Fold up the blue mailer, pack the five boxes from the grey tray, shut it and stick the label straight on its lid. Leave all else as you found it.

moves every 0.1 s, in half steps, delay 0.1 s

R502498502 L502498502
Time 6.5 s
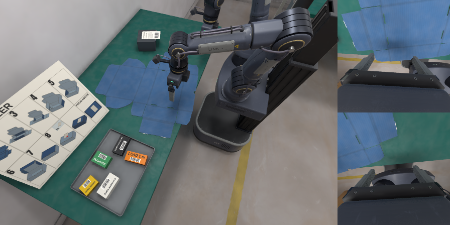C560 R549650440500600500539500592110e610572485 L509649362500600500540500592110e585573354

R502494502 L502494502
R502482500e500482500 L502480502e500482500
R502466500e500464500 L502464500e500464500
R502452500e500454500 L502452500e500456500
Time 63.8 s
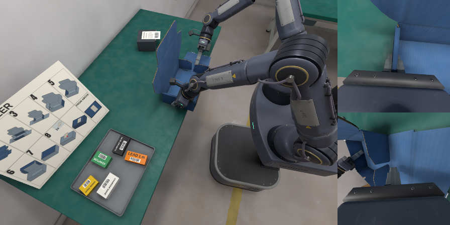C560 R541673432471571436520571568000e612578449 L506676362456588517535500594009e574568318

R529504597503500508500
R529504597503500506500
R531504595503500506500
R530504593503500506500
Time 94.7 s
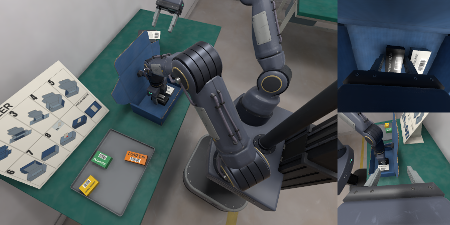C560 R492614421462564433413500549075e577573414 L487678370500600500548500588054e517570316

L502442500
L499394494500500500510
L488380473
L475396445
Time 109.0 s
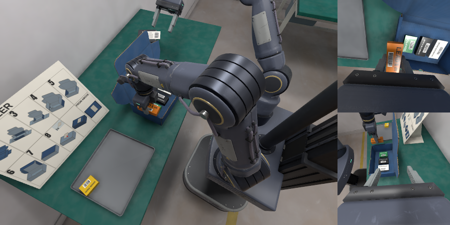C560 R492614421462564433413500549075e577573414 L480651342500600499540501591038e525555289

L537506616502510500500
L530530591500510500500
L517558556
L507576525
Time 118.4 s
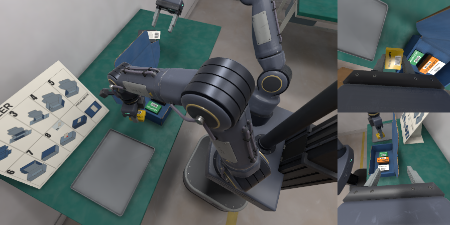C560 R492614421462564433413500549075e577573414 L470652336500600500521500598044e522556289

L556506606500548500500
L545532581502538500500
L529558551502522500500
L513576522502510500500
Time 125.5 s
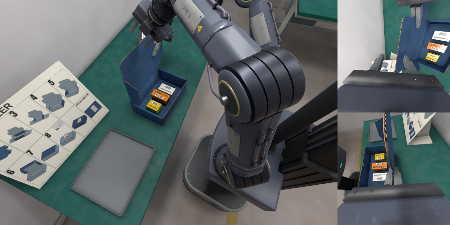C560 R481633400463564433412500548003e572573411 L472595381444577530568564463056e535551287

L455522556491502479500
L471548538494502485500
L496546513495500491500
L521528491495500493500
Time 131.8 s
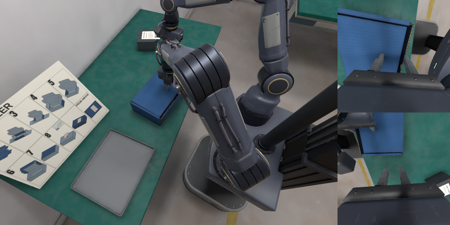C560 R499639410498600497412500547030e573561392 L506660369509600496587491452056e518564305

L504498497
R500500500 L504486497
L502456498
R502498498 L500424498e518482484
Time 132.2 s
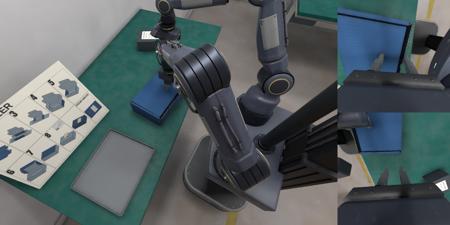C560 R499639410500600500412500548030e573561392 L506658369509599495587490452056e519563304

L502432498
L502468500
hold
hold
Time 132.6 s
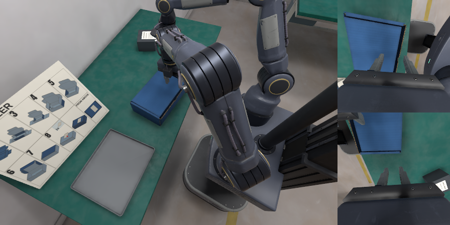C560 R499638410500600500412500547030e573561392 L506648369509600496587490452056e521560302

R498490529506514515500 L461472483500500500470
R496482561512528531500 L425446468500496500500
R495480581519532540500 L419448464500482502500
R495484587521528540500 L436472472498468502500
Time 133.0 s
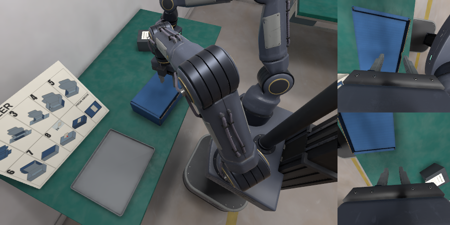C560 R498636419486599507420485558030e580558392 L496641365509599496589490455041e519560298

R494486596526520541500 L447486477498456502500
R495490601530512540500 L453494480499450504500
R494498608534500542500 L453498480499448504500
R494504606534488540500 L453500480499446504500
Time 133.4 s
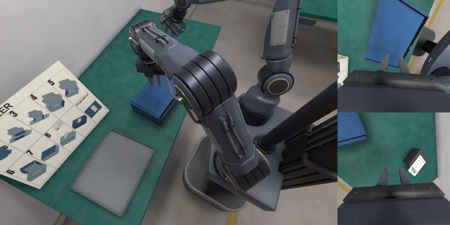C560 R496634439460588528437452561030e588556394 L484639361508600497599492486026e518560296

R495512600531478536500 L453500482499446504500
R495518585528472533500 L459498483499450504500
R497520569522472525500 L463498483499456504500
R497516553517472520500 L468498486501464504500
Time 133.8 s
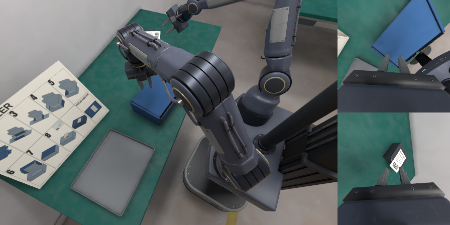C560 R495637457438570536443428541030e592559402 L476639358506600499598494519026e517561296

R498514545515474518500 L472500488500468502500
R497516539512472517500 L474500487500468502500
R497516537510470517500 L470500486498466502500
R499516538508468517500e565618594 L468498484498464502500
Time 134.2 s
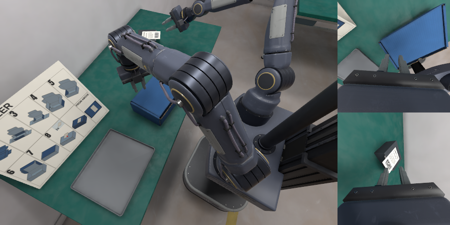C560 R494641467423557529447418522030e603572421 L469639355505600500590496544026e516561297

R497520541509462519500e558644587 L466498484499460504500
R498524543509458521500e549670578 L457498481501452504500
R504516532506470515500 L455500480501448504500
R504506512503486508500 L455500478499448504500
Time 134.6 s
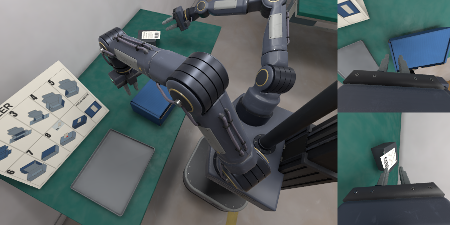C560 R493646478410544507456410502030e616607441 L460639352502600501569498572026e514563298

L469498482498464502500
hold
L500498498
hold
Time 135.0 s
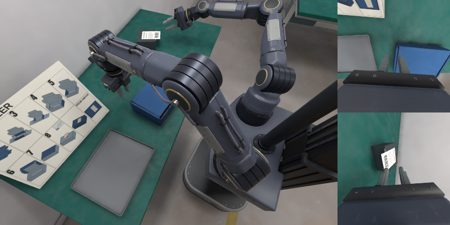C560 R494647478409542505458409500030e616608442 L455639349501600500552500585026e513564299

hold
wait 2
R497496496
hold
hold
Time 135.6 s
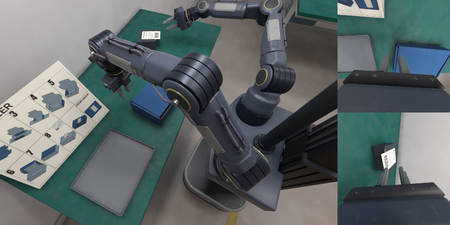C560 R493647478409542505458409500030e616608442 L455639349501600500553500585026e513564299

hold
R494518497
R483538496
R477548497
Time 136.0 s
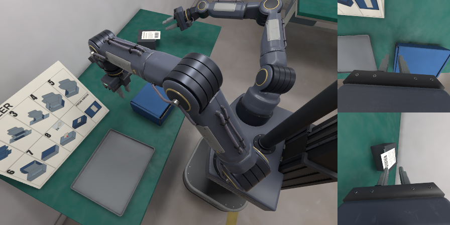C560 R493648478409542505458409500030e615609442 L455639349501600500553500585026e513564299

R477542497
R475532495
R473522497
R471512498
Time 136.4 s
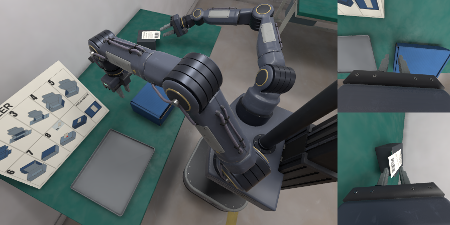C560 R487658478409542504458409500030e609617444 L455639350501600500553500585026e513564299

R476502499
R485496496
hold
hold
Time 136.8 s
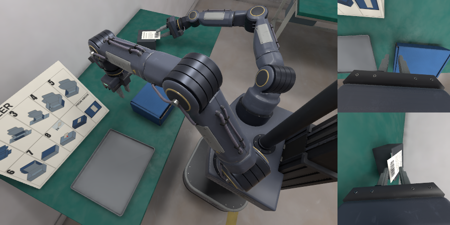C560 R482659478409542505458409500030e606618444 L455639349501600500553500585026e513564299

R502498498500500500470
hold
R500498498
hold
hold
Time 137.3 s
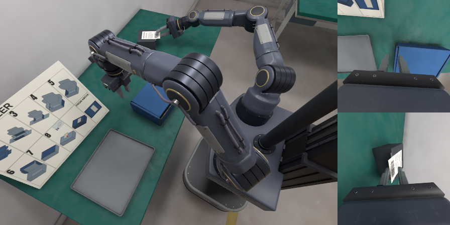C560 R482659478409542505458409500016e606618444 L455639349501600500553500585026e513564299

hold
hold
hold
R502484498
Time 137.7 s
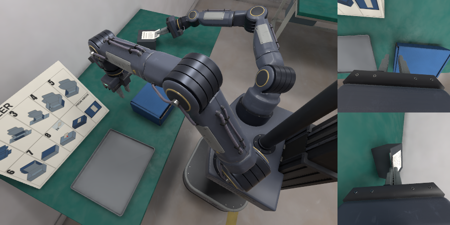C560 R482658478409542505458409500000e606618444 L455639349501600500553500585026e513564299

R497464496
R485436496
R477424495
R474418483499502496500
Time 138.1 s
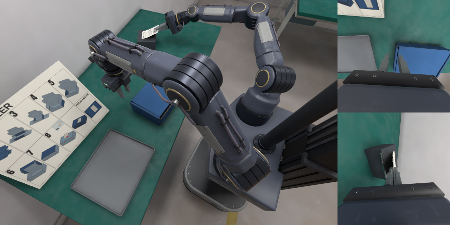C560 R480650478409542505458409500000e604613443 L455639349501600500553500585026e513564299

R479418466501504492500
R493430432503508479500
R512450404506512467500
R522458388507516463500
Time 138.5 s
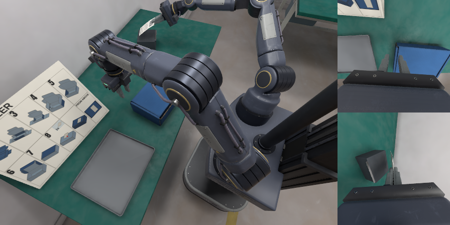C560 R477635468415552509448414501000e599595437 L455639350501600500553500585026e513564299

R526468388505516465500
R526472388507516473500
R525478386507516477500
R525484386506518483500
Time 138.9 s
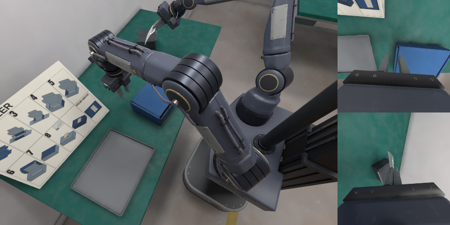C560 R483628441432570522429429504000e595562408 L455639349501600500553500585026e513564299

R523488382507518489500
R522494378505516493500
R521500380506516499500
R519508381505516505500
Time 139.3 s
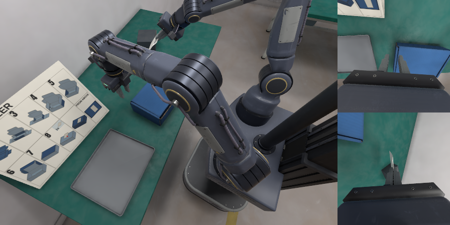C560 R487627416439571534427433510000e595554392 L455639349501600500553500585026e513564299

R519514381504516514500
R519520383504516518500
R517524381503516522500
R515528385502516528500
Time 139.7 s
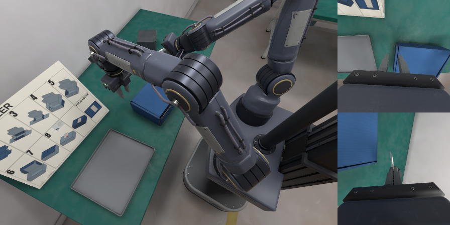C560 R491631392435562544437424515000e593551382 L455639349501600500553500585026e513564299

R515536385498516534500e437504452
R515540385497516539500
R513536399497516537500
R509524432499510524500
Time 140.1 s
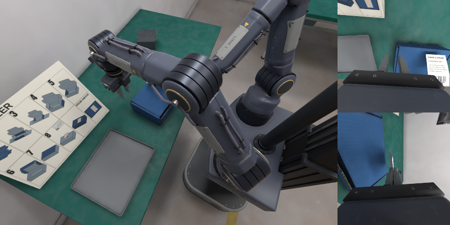C560 R494638371427547550457412521000e582552373 L455639349501600500553500585026e513564299

R505506477
hold
hold
hold
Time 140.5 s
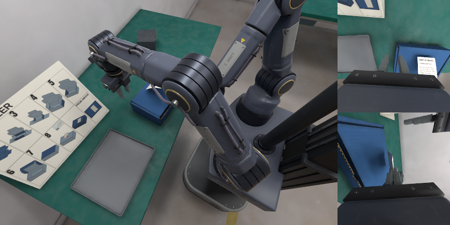C560 R494640365426542552464409522000e575554366 L455639349501600500553500585026e513564299

hold
R502500502
R503500504
hold
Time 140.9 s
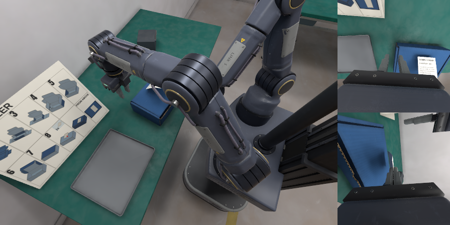C560 R494640366426542552464409522000e575554366 L455639349501600500553500585026e513564299

hold
hold
R504522499
R506546497 L507502505
R504552497 L530516530
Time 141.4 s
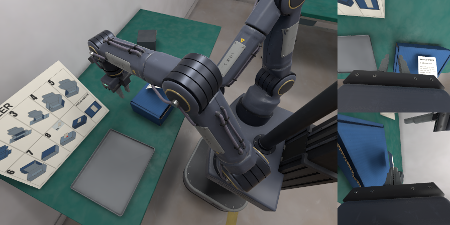C560 R495641366426542552464409522000e574554366 L455639349501600500553500585026e513564299

R504542499498500500500 L558530559500500502500
R506536499498500498500 L574538575
R506534499 L577540577
R504530497 L568542570
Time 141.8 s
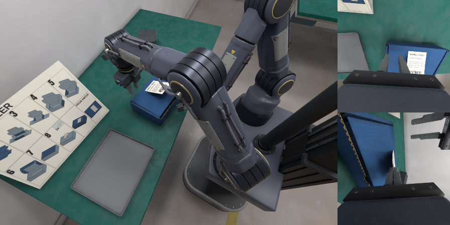C560 R495652366426543552464410523000e564559362 L466645362500600500553500585026e518565307

R506526497 L561546565
R506514497 L545550551
R504504497500500500514 L529552537
R502500498500500500509 L515540518
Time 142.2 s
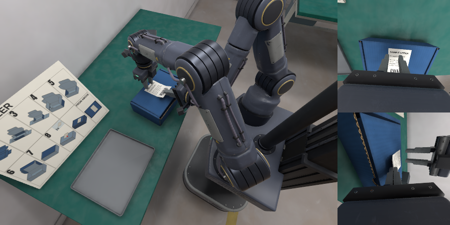C560 R496657365426543552464410523000e561561361 L477656374500600500553500585026e519568315

L507528505
L502512498
hold
hold
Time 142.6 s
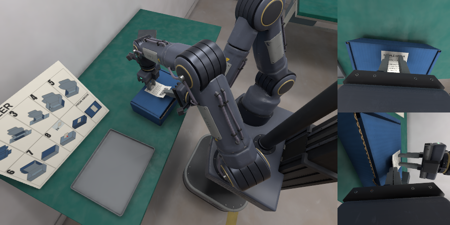C560 R496657365426543552464410523000e561561361 L479660376500600500553500585026e519569317

R506496497
R526490484
R548488469
R560496464
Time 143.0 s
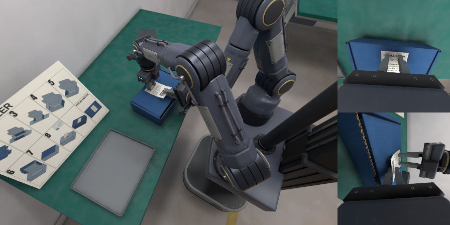C560 R498656364426543552463410523008e562560360 L479660376500600500553500585026e519569316

R558510464 L502506498500500500500
R547530472
R532544482 L504506497
R511548494 L515506490
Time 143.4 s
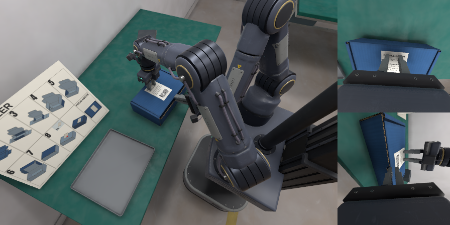C560 R509658357426543552464410523008e563561353 L479660376499600501553500585026e519569316

R496538503 L528508482
R487524508 L539508475
R485510510 L541508472
R489504508 L541508474
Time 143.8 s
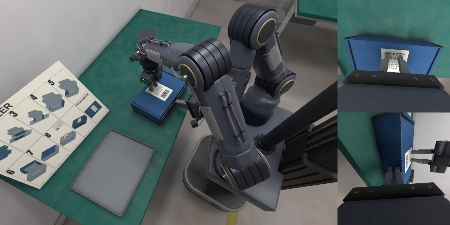C560 R509667357426543552464410523009e555567349 L483660373498600501553500585026e523565313

L539508477
L541508474
L539508475
L539508475
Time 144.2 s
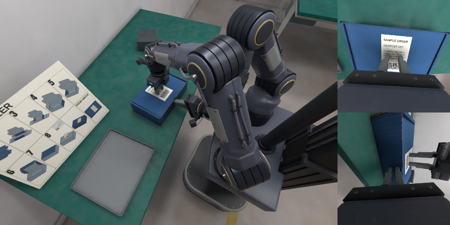C560 R508667357426543552464410523008e554567349 L490661368498600501553500585026e526561309

L541508474
L541508474
L539508475
L526508482e512494496
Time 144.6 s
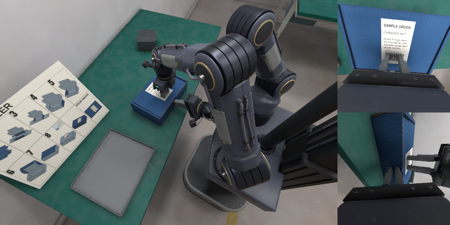C560 R508667357426543552464410523008e554567349 L497661364498600501553500585026e529558306

hold
hold
L507506495
R503494504500500500540 L505500493497498496534
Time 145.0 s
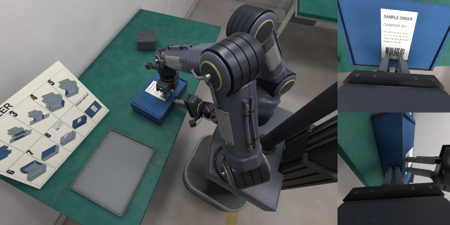C560 R508667357426543552464410523008e554567349 L499661363498600501553500585026e531558306

R524468513500500500540 L499462490
R546440524500502500540 L486420486500500498500
R555424537500500500540 L462408473
R551424552500500500537 L438424458
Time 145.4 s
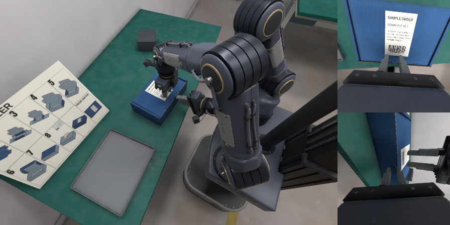C560 R514659361426543552463410523031e566558357 L497650361499600501553500585041e531555299

R547422562 L423432450
R547422562 L423434450
R548422560 L425434449
R546426557 L425434449
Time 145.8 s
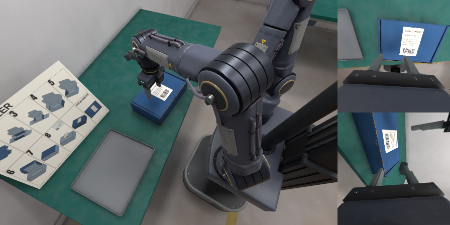C560 R524643374426543552463410523060e596549376 L481636350500600500553500585060e527554291

R529454535 L425434449
R512482513 L429438451
L453462468
L486488488
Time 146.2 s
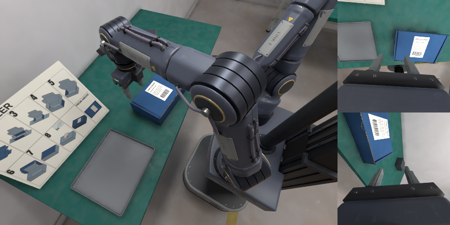C560 R529635380426544552463410523060e610549382 L465623340500600500553500585060e523555288

hold
hold
hold
hold
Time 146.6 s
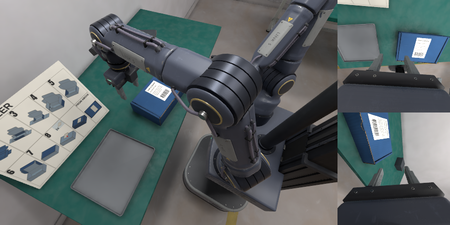C560 R529635380426543552463410523060e610549381 L465622340500600500553500585060e524555288

L502500502
hold
hold
hold
hold
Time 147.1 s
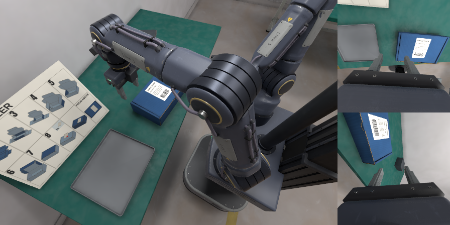C560 R529635380426543552463410523060e610549381 L465622340500600500553500585060e523555288

hold
hold
hold
hold
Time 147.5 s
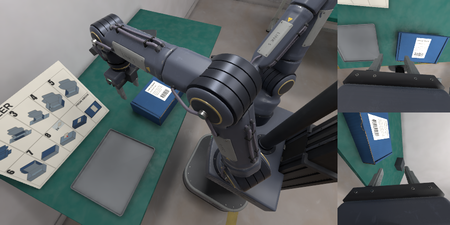C560 R529635380426543552463410523060e610549381 L465622340500600500553500585060e523555288

hold
hold
hold
hold
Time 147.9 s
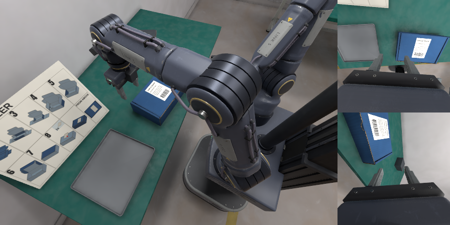C560 R529635380426543552463410523060e610549381 L465622340500600500553500585060e523555288

done
